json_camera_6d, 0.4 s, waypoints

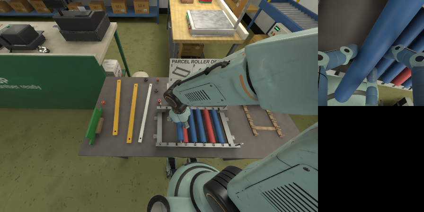R 116 81 573, 21 48 85, 98 -11 -18, 36, tips 0 -28 147, 21 14 146, -21 14 146. Base. Head 1 60. Camera 645, 0 -50 -87
{"arm": {"position": [0.116, 0.081, 0.573], "rotation": [-0.006, -0.870, 0.494, 0.978, -0.108, -0.179], "gripper": 0.036, "thumb": [0.000, -0.028, 0.147], "index": [0.021, 0.014, 0.146], "middle": [-0.021, 0.014, 0.146]}, "base": [0.000, 0.000, 0.000], "head": [0.018, 1.050]}

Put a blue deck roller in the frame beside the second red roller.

{"arm": {"position": [0.106, 0.093, 0.594], "rotation": [0.020, -0.870, 0.493, 0.979, -0.082, -0.185], "gripper": 0.021, "thumb": [0.000, -0.022, 0.145], "index": [0.018, 0.011, 0.145], "middle": [-0.018, 0.011, 0.145]}, "base": [0.000, 0.000, 0.000], "head": [0.015, 1.049]}
